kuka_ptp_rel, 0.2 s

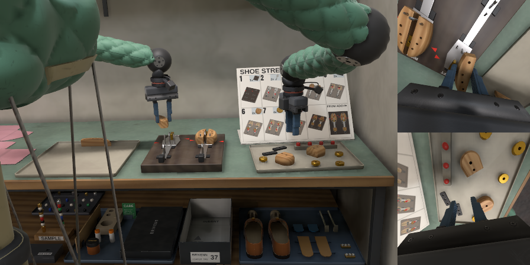R joints 50 43 -67 75 64 -77 80, 852 -376 91, 0 0 -100, -77 -64 0, 33. L joints 64 29 -92 87 68 -75 -81, 787 74 123, 0 0 -100, -62 79 0, 33. Torso joints 945. Base. Camera -509 -623 507, 88 38 -29, 38 -92 -5

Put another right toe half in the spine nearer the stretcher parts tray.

R: PTP_REL {A1 0.01, A2 -0.01, A3 -0.01, A4 0.04, A5 -0.03, A6 -0.03, A7 0.05}
L: PTP_REL {A1 0.64, A2 -3.41, A3 -1.35, A4 -3.40, A5 0.63, A6 0.86, A7 -15.05}
L: GRIP(0.0)
